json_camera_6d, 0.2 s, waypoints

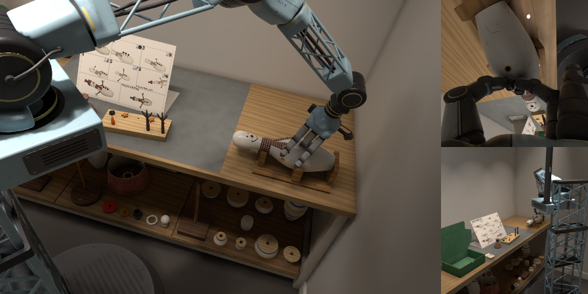R 305 -15 1196, -27 54 80, -63 53 -57, 15, tips 0 -27 157, 30 108 170, 0 11 158, -30 110 168. Base. Camera 961, 10 -70 -71
{"arm": {"position": [0.305, -0.015, 1.196], "rotation": [0.729, 0.655, -0.198, -0.629, 0.526, -0.572], "gripper": 0.015, "thumb": [0.000, -0.027, 0.157], "index": [0.030, 0.108, 0.170], "middle": [0.000, 0.011, 0.158], "ring": [-0.030, 0.110, 0.168]}, "base": [0.000, 0.000, 0.000]}

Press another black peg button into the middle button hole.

{"arm": {"position": [0.306, -0.016, 1.197], "rotation": [0.728, 0.656, -0.199, -0.629, 0.524, -0.574], "gripper": 0.014, "thumb": [0.000, -0.026, 0.157], "index": [0.030, 0.112, 0.167], "middle": [0.000, 0.012, 0.159], "ring": [-0.030, 0.110, 0.168]}, "base": [0.000, 0.000, 0.000]}
